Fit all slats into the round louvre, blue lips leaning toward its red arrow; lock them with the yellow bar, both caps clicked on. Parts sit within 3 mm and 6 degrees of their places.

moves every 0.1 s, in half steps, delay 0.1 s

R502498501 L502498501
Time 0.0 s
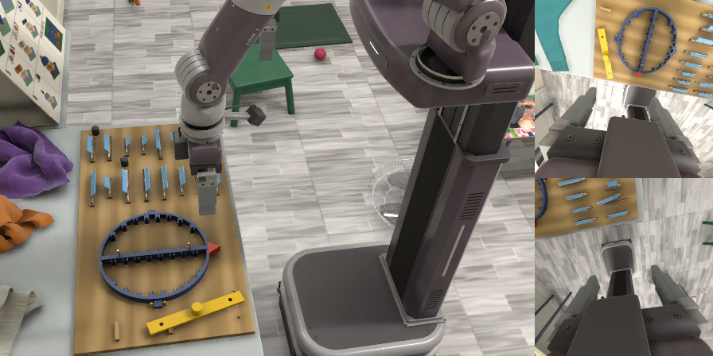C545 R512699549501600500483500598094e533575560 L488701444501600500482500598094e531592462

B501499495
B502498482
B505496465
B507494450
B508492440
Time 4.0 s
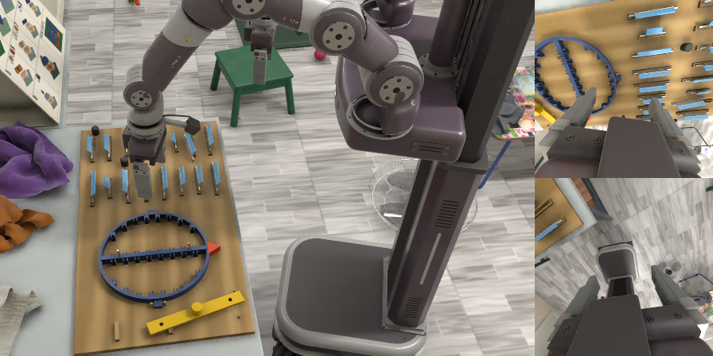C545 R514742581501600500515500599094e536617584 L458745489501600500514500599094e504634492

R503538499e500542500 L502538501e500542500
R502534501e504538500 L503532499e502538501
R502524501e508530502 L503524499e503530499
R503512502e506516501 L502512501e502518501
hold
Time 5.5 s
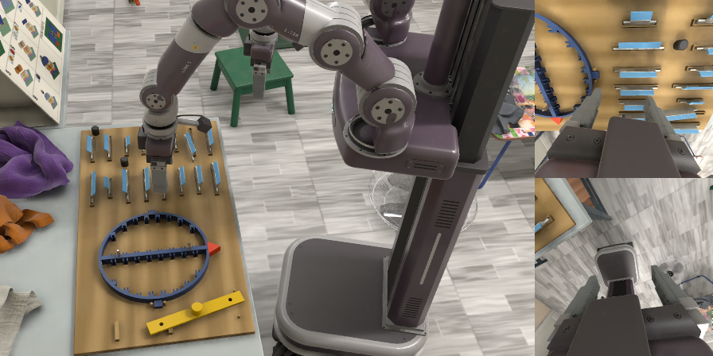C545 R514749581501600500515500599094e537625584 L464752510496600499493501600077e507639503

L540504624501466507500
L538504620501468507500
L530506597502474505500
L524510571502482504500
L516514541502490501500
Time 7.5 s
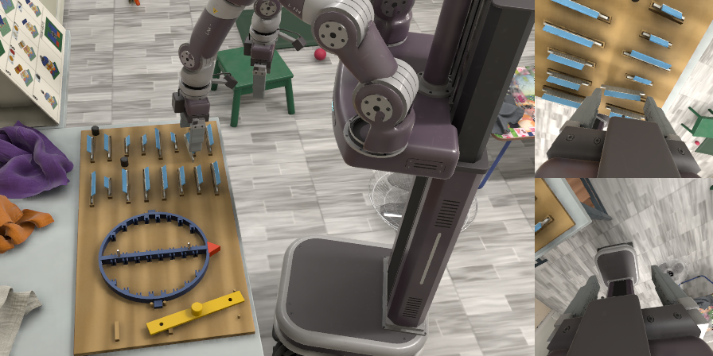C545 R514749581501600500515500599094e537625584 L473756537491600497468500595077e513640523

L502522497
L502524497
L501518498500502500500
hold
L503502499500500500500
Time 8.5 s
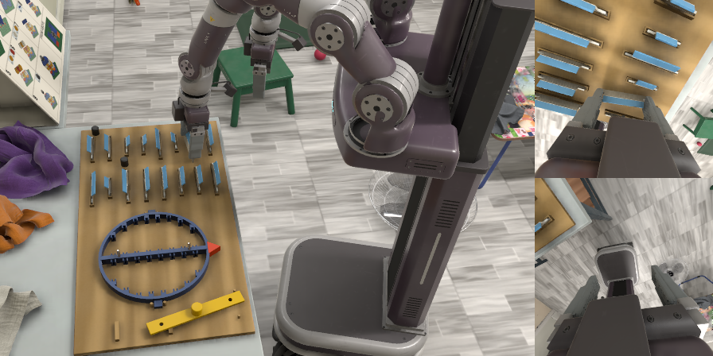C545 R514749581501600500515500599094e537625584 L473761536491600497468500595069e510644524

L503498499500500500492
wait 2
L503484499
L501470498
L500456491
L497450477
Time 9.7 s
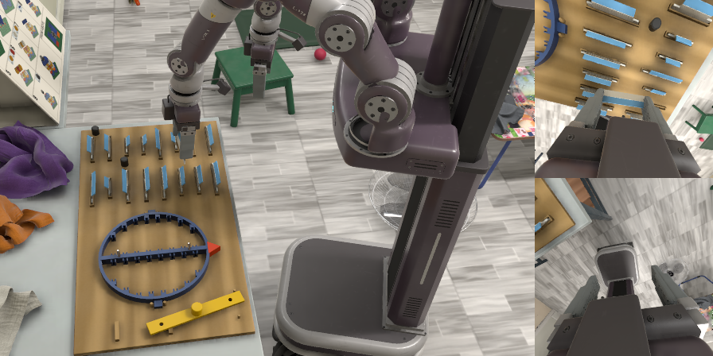C545 R514749581501600500515500599094e537625584 L468749517494600498472500596069e511636508

L477500386499506497500
L477500386499506497500
L477500386500506496500
L476500388498508495500
L477502395498508496500
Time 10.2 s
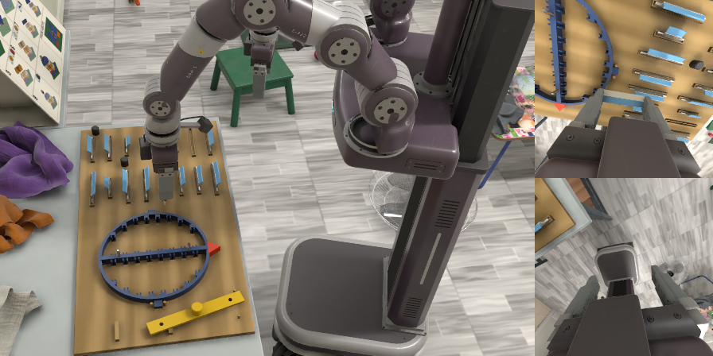C545 R514749581501600500515500599094e537625584 L461749484499600500480499598069e507640489

L482510414
L488520436498502499500
L495526465498502499500
L499526486
L499516497
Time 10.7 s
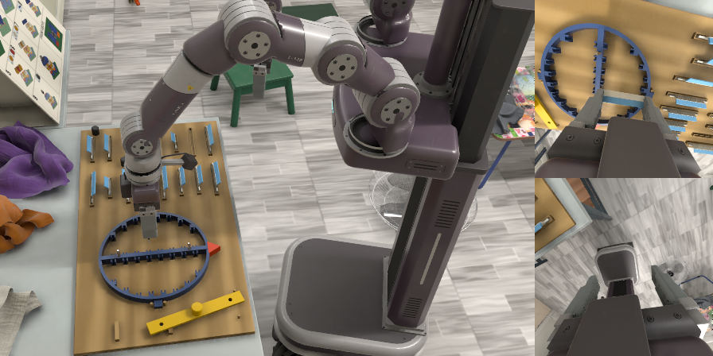C545 R514749581501600500515500599094e537625584 L457755469500600500482500598069e504647480

L502506501
hold
hold
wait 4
L502498504
hold
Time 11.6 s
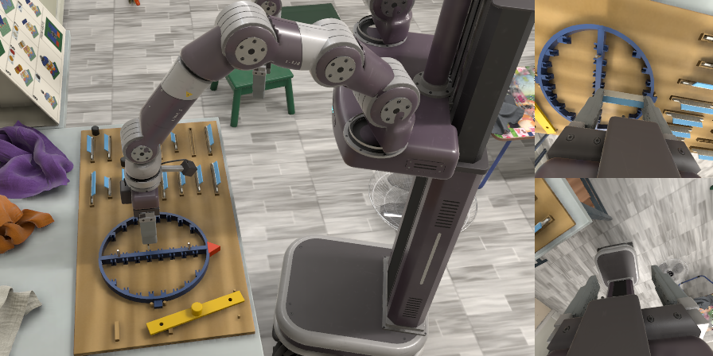C545 R514749581501600500515500599094e537625584 L457756469500600500482500598069e503648480

L502498501
hold
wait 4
L502500501501500498500
L500504500502500497500
L500506500500500496500
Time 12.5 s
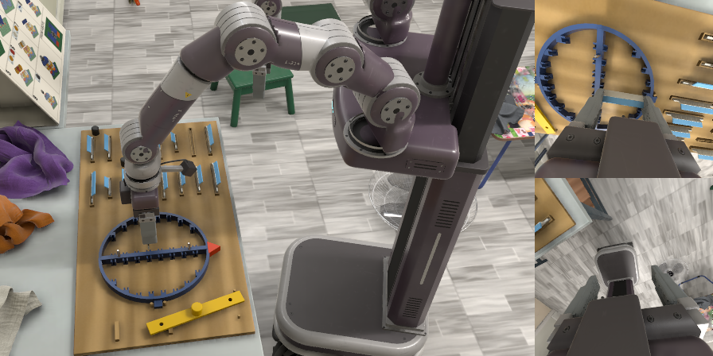C545 R514749581501600500515500599094e537625584 L457757469501600500482500598069e503649480

L501506498
L503506499
L503506499
L503508502
L503508502
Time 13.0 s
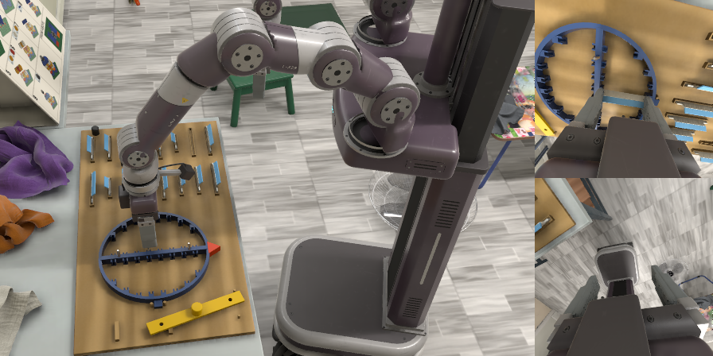C545 R514749581501600500515500599094e537625584 L457759468502600500482500598069e502651480

L503508502
hold
hold
L503500502501500498510
L503500502501500498508
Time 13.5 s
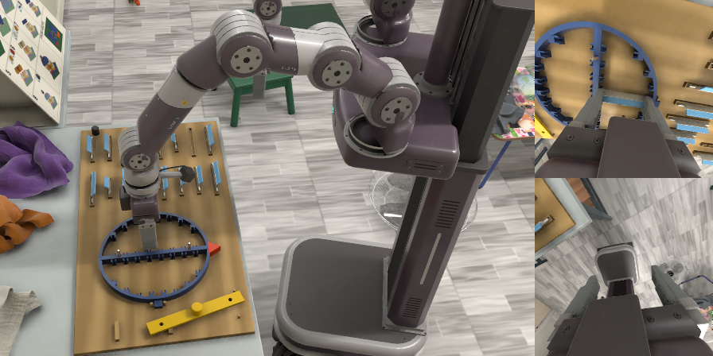C545 R514749581501600500515500599094e537625584 L457760469502600501482500598069e501651479

hold
L502498501
hold
hold
hold
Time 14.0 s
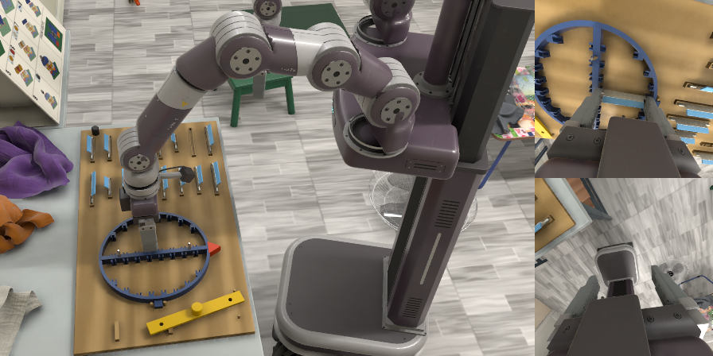C545 R514749581501600500515500599094e537625584 L457760469503600501482500598077e501652479

hold
L502488501
L502478501
L502468504
L504464509499500502500
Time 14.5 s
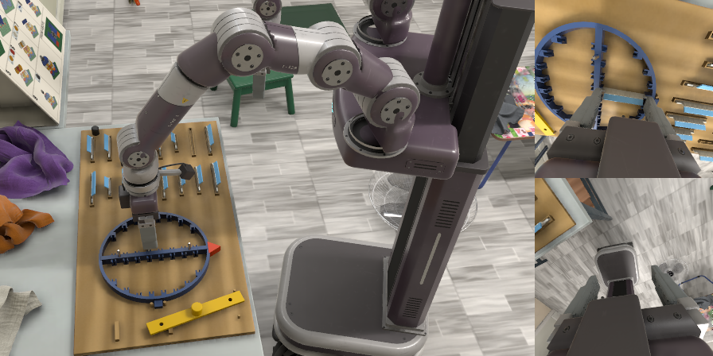C545 R514749581501600500515500599094e537625584 L457756469503600501482500598077e503649480

L509470528
L517480556500500504500
L524490587499500506500
L532494610498500508500
L534496618497500510500
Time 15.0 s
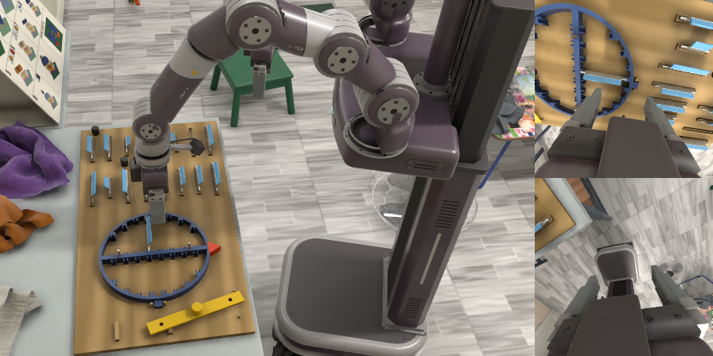C545 R514749581501600500515500599094e537625584 L463752490497600498482501598077e507640491

L532498615500500509500
L527504594501500507500
L521508569502500505500
L511512541
L506512517
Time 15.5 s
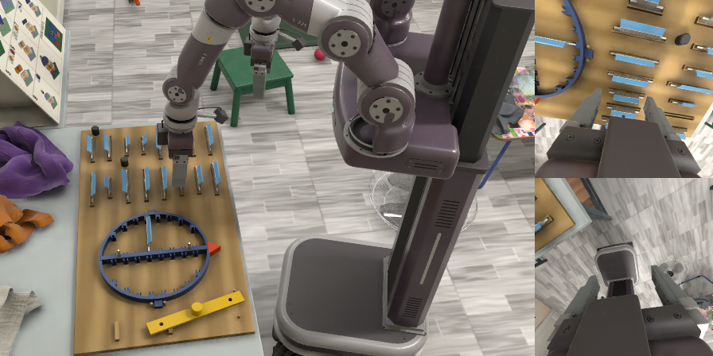C545 R514749581501600500515500599094e537625584 L469755509492600498482501598077e510638505

L504508505
hold
L502500501
hold
hold
L501510498500500500485
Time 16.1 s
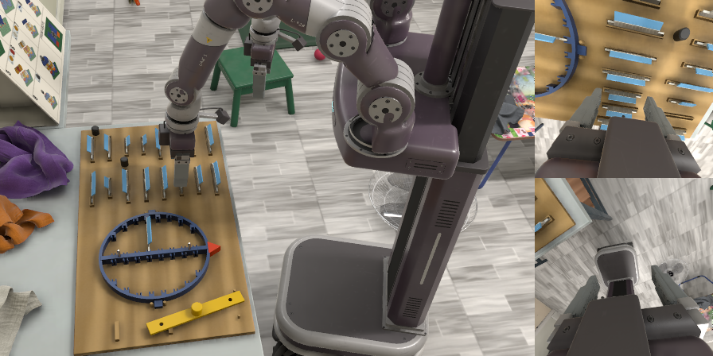C545 R514749581501600500515500599094e537625584 L469755509492600498482500598077e509639505

L501524498
L500526500
L500518500
L503510499
hold
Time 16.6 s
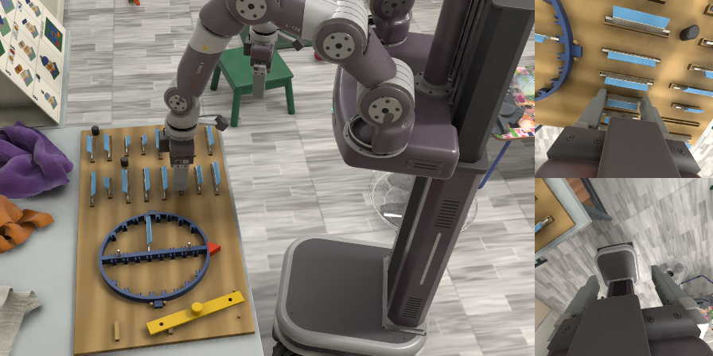C545 R514749581501600500515500599094e537625584 L468761509492600498482500598062e507643505

hold
hold
L502498501500500500486
hold
hold
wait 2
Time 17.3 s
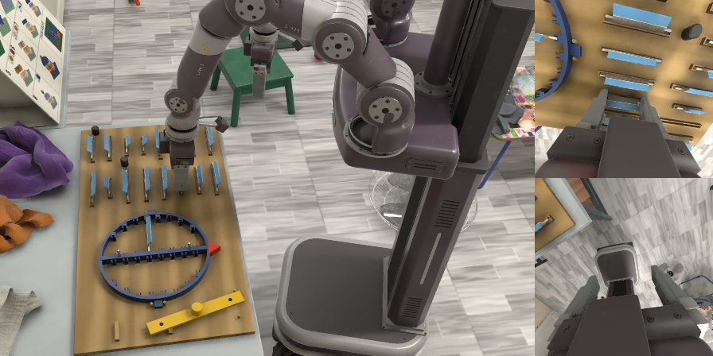C545 R514749581501600500515500599094e537625584 L469761509492600498482500598053e507643505

hold
hold
L502498501500500500492
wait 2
L503484499
L502468497
L504454489
L506450473
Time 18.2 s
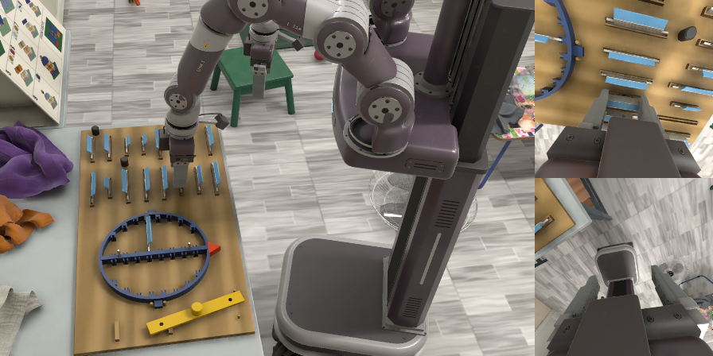C545 R514749581501600500515500599094e537625584 L469755508492600498482500598053e509639504

L507460435500500496500
L512474399500500491500
L514488374500500491500
L517498369500500491500
L516510392499500493500
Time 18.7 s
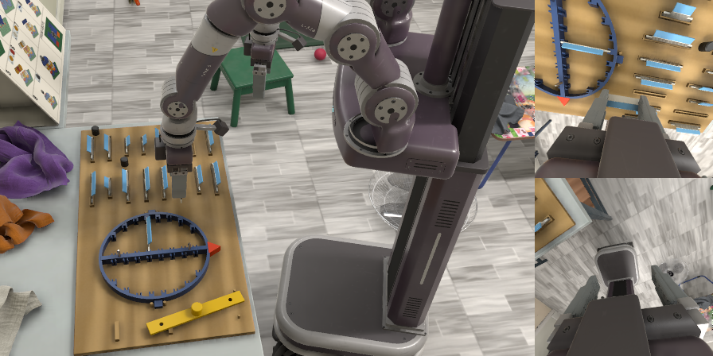C545 R514749581501600500515500599094e537625584 L471749485497600500482499598053e512635487

L511520419498500495500
L506526453498500496500
L504526481
L503520495
L503508499
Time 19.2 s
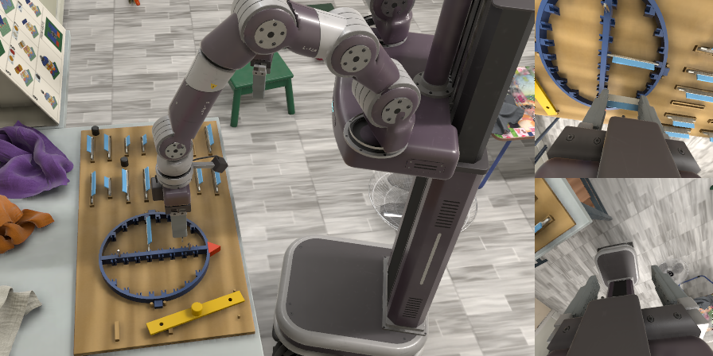C545 R514749581501600500515500599094e537625584 L472755470501600500482500598053e510640480

L502502501
hold
hold
hold
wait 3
L503500502501500498500
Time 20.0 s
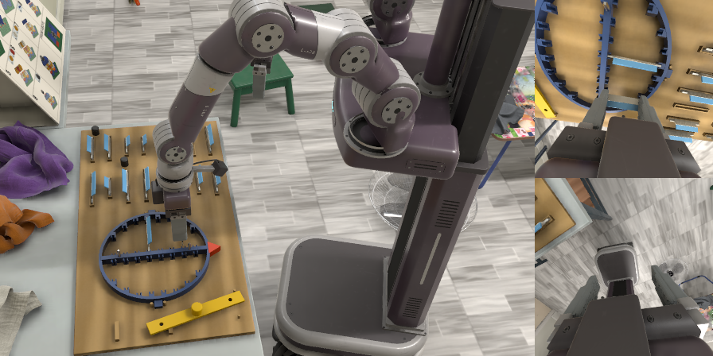C545 R514749581501600500515500599094e537625584 L472756469501600500482500598053e509641480

L503504502
L504506500499500497500
L504506498
L503506499500500500500
L503508502
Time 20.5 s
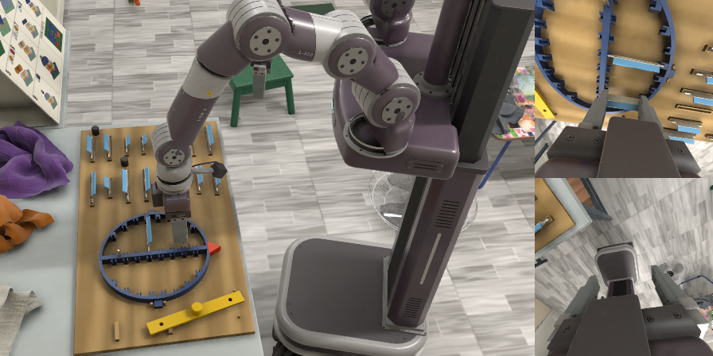C545 R514749581501600500515500599094e537625584 L473758469503600500482500598053e508643479

L503510502
L505510503
L505506503
hold
hold
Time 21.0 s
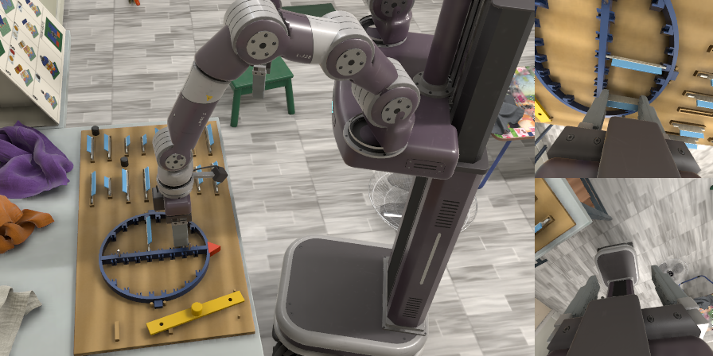C545 R514749581501600500515500599094e537625584 L473760469502600500482500598053e507644479

hold
L502498501500500500500
hold
hold
hold
L502498501500500500510
L502498501500500500505
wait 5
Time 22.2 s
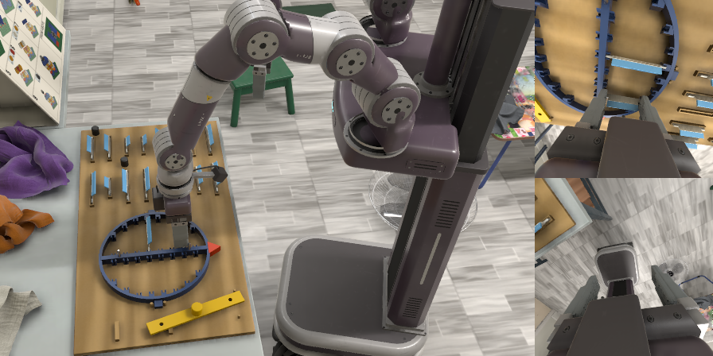C545 R514749581501600500515500599094e537625584 L473760469502600500482500598058e507644479

hold
hold
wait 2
L503488502
L506478501
L505470503
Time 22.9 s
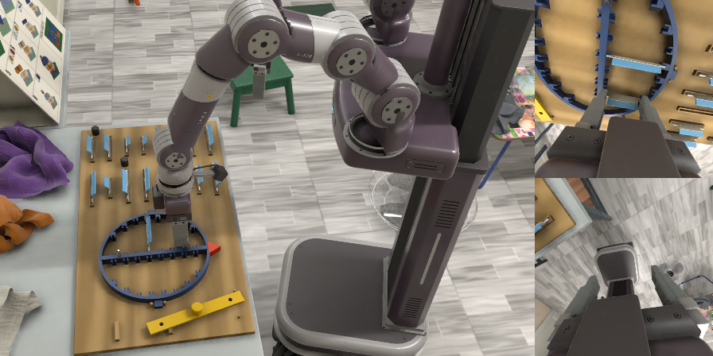C545 R514749581501600500515500599094e537625584 L473758469502600500482500598058e509642479

L504468509
L504472530499500502500
L507482557498500503500
L512490588499500506500
L515494612500500509500
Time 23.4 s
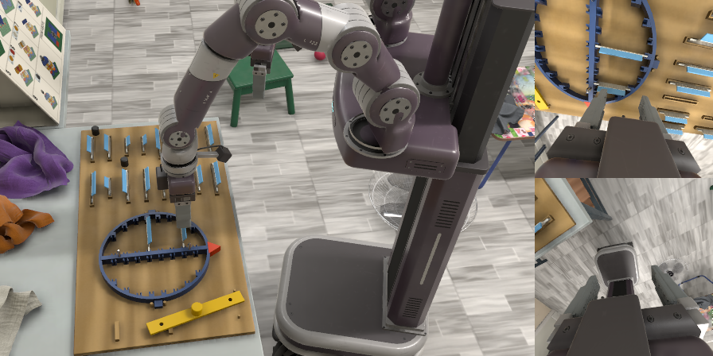C545 R514749581501600500515500599094e537625584 L475753484498600499482501598058e512636487

L516498622500500509500
L517500620500502509500
L515504598501502507500
L511508573502500505500
L507512541
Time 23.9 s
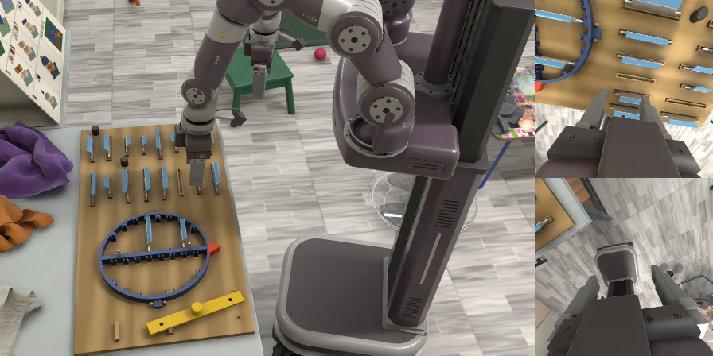C545 R514749581501600500515500599094e537625584 L478754510492600497483501598058e514634505

L504512518
L502508505
hold
L503500499
L503500499499500502500
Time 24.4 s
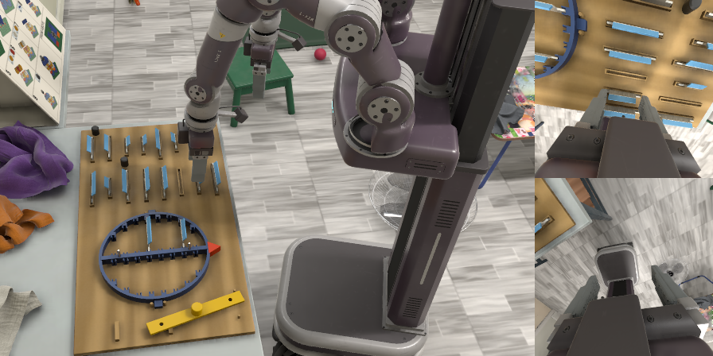C545 R514749581501600500515500599094e537625584 L478756511492600498482501598058e513636507

hold
L502498501
hold
hold
L501510498501500498503
L499522497
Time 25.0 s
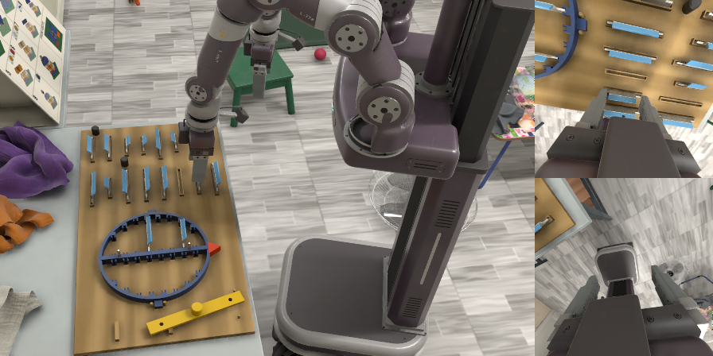C545 R514749581501600500515500599094e537625584 L478757511492600498482501598061e513637507

L498524499
L500518500
L502508501
hold
hold
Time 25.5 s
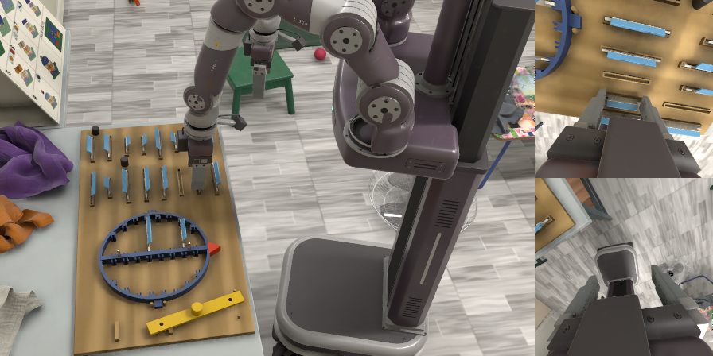C545 R514749581501600500515500599094e537625584 L478761511492600498482501598061e510640507

L503498499502500501487
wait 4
L502498501500500500492
hold
hold
L500486500
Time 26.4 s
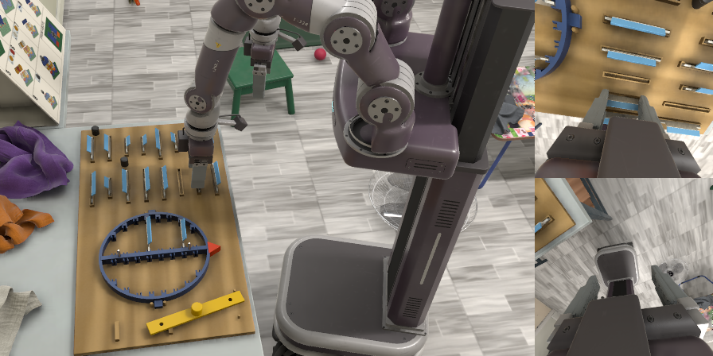C545 R514749581501600500515500599094e537625584 L478761511492600499482500598053e510640507

L501470498
L501456489
L503450474
L500458443499500497500
L498474409498500495500
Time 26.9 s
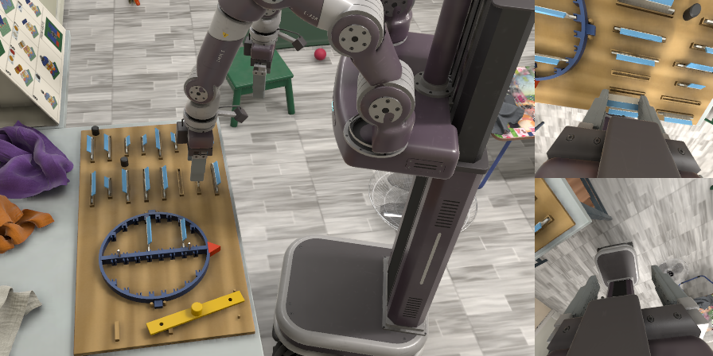C545 R514749581501600500515500599094e537625584 L478751504492600499483500598053e516632502

L501488385499498493500
L500496374499498493500
L500500371499500493500
L501500372498500495500
L500500374498500495500
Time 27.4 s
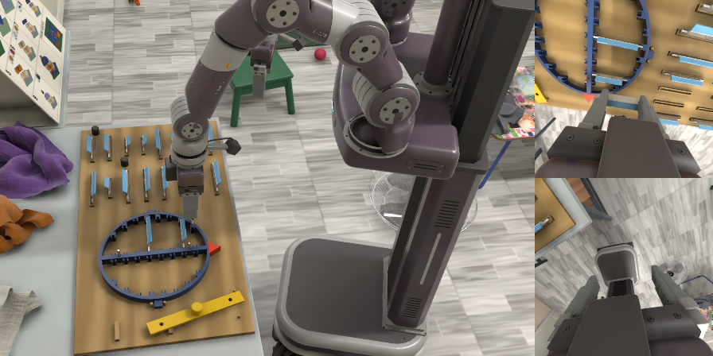C545 R514749581501600500515500599094e537625584 L477749471498600501482499598053e515634481

L501502381498500495500
L502510403498500495500
L502518428498500496500
L500526459
L500526484
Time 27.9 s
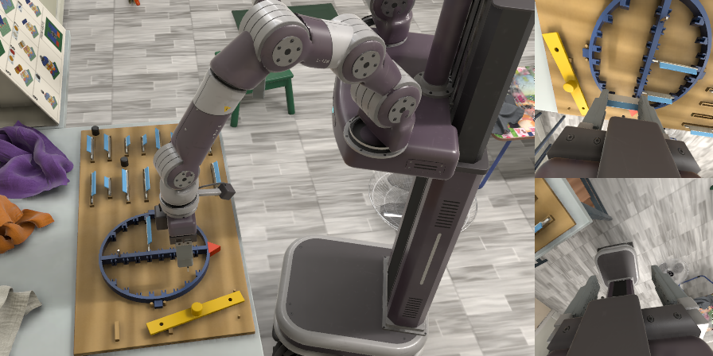C545 R514749581501600500515500599094e537625584 L477754448502600501482499598053e514641468

L502518497
hold
L502500501
hold
hold
L502498501
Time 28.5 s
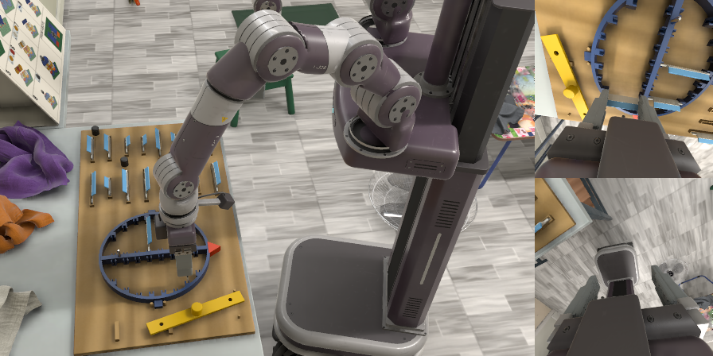C545 R514749581501600500515500599094e537625584 L477756448502600501482500598053e513643467

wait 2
L502500501
L501504503
L501508503501500498500
L502506505
L502506504
L503508502
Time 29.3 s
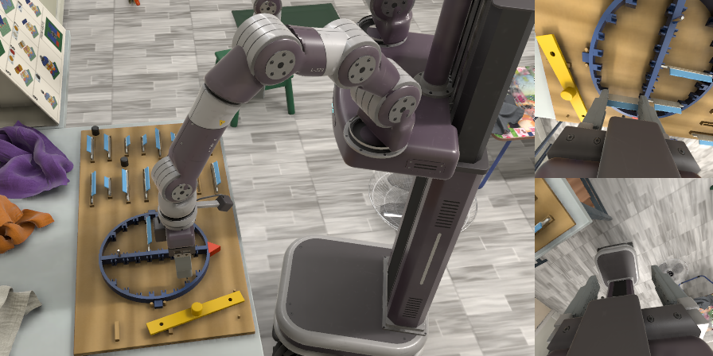C545 R514749581501600500515500599094e537625584 L476758448503600501482499598053e512645467

L503508502
L503508502
L503506502
hold
hold
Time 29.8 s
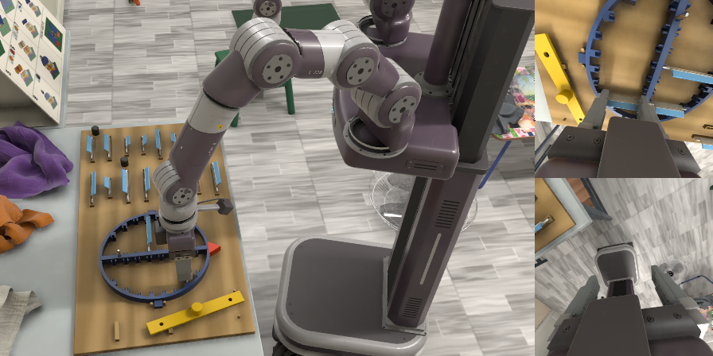C545 R514749581501600500515500599094e537625584 L476760448503600501482499598053e511646466

L504500500498500499510
L504500500498500499505
hold
hold
L501496503
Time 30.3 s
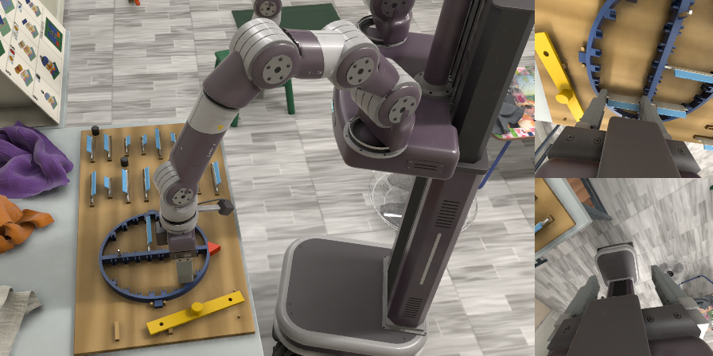C545 R514749581501600500515500599094e537625584 L477760448503600500482500598058e511646466

hold
hold
hold
hold
hold
